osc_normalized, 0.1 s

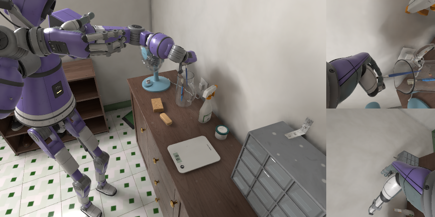R 447 -83 660, 30 94 12, 94 -27 -20, 96, tips 15 -12 123, 21 106 124, 4 106 125, -13 107 122. L 477 528 273, -44 56 -70, -71 -70 -12, 0, tips 18 -36 106, 19 -53 108, 7 -43 71, -10 -41 63. Camera 789 -493 820, -31 70 -64, 91 41 0

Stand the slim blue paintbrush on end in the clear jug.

[0.000, 0.000, 0.000, 0.000, 0.000, 0.000, -1.00, 0.000, 0.000, 0.000, 0.000, 0.000, 0.000, 0.000, 0.000, 0.000, 0.000, 0.000, 0.000, -0.001, -0.002, -0.078, -0.008, 0.000, 0.018, 1.00, 0.000, 0.000, 0.000, 0.000, 0.000, 0.000, 0.000, 0.000, 0.000, 0.000, 0.000, 0.000]
